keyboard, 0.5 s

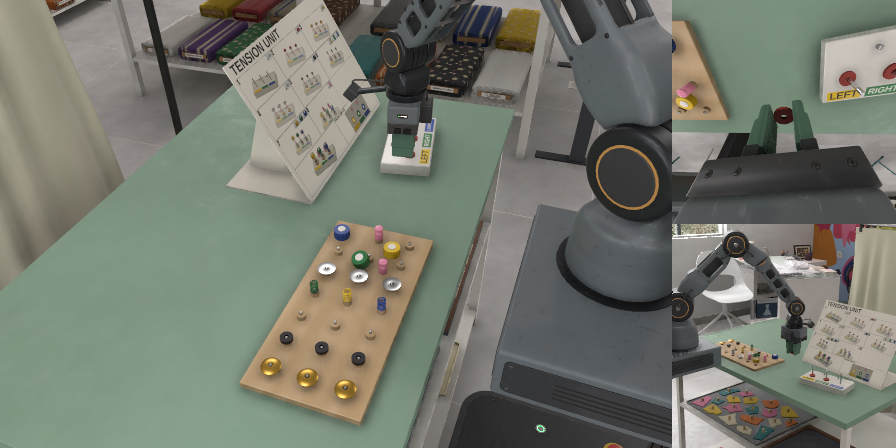R 101 590 946, -1 100 -1, 19 1 98, 22. Base. Camera 701, -3 63 77, 100 4 0

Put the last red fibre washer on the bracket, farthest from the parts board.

> d24 f1 w113 x6
